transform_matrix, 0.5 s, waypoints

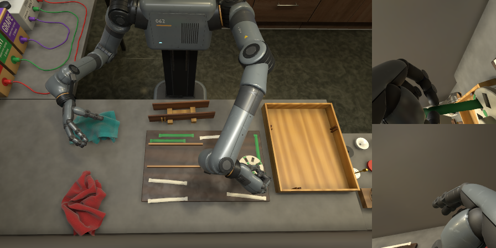R 524 -311 188, 36 81 -47, 92 -23 32, 96, tips 17 -13 122, 29 106 123, 6 107 125, -18 107 121. L 688 308 183, -39 79 -48, -89 -46 -2, 0, tips 17 -33 108, 25 -57 109, 6 -44 66, -13 -42 58. Base. Camera 843 26 945, -41 1 -91, -1 100 2
right matrix: -0.148 0.921 0.360 0.524 0.544 -0.228 0.808 -0.311 0.826 0.315 -0.467 0.188; gripper: 0.096; thumb: 0.017 -0.013 0.122; index: 0.029 0.106 0.123; middle: 0.006 0.107 0.125; ring: -0.018 0.107 0.121
left matrix: 0.236 -0.890 -0.390 0.688 -0.418 -0.455 0.786 0.308 -0.877 -0.023 -0.480 0.183; gripper: 0.000; thumb: 0.017 -0.033 0.108; index: 0.025 -0.057 0.109; middle: 0.006 -0.044 0.066; ring: -0.013 -0.042 0.058
base: 0.000 0.000 0.000

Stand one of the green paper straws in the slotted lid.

left matrix: 0.247 -0.890 -0.384 0.686 -0.407 -0.455 0.792 0.306 -0.879 -0.039 -0.475 0.175; thumb: 0.018 -0.038 0.106; index: 0.025 -0.053 0.107; middle: 0.006 -0.044 0.067
